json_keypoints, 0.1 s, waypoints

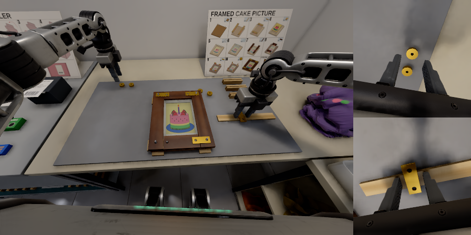R 422 -253 30, 0 0 -100, 9 -100 0, 39. L 608 306 70, 0 0 -100, 100 10 0, 40. Base. Head 2 53. Camera 114 3 406, 60 2 -80, 4 -100 0
{"right": {"points": [422.7, -253.2, 149.9, 419.6, -224.0, 29.8, 425.0, -282.9, 29.9]}, "left": {"points": [607.6, 305.8, 190.3, 637.6, 308.6, 70.3, 577.8, 302.8, 70.3]}, "base": [0.0, 0.0, 0.000], "head": [0.036, 0.925]}

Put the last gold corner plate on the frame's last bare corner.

{"right": {"points": [421.7, -254.5, 150.3, 421.6, -243.5, 30.4, 423.4, -263.6, 30.3]}, "left": {"points": [608.2, 305.3, 190.9, 637.7, 308.7, 70.9, 577.9, 303.0, 71.0]}, "base": [-0.2, 0.0, 0.000], "head": [0.035, 0.923]}
